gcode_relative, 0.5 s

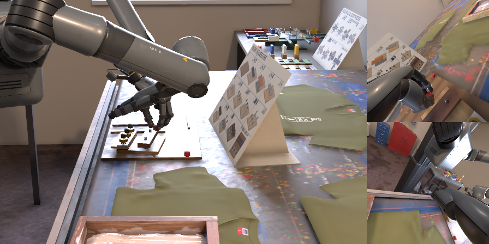R 321 -350 191, -2 4 -100, -51 86 5, 28, tips 58 103 74, 33 143 96, 6 153 101, -22 145 97. L 458 -6 87, 1 1 -100, -73 69 0, 10, tips 16 -33 123, 25 -59 125, 6 -60 124, -14 -43 56. Base. Camera -84 -1615 657, 35 88 -32, 93 -37 0

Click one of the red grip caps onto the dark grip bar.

T1 G91 G1 X0.0 Y0.0 Z0.0 A0.0 B0.0 C0.0 S28.7
T2 G91 G1 X-28.5 Y-3.3 Z-4.9 A0.0 B-0.2 C-5.1 S0.0
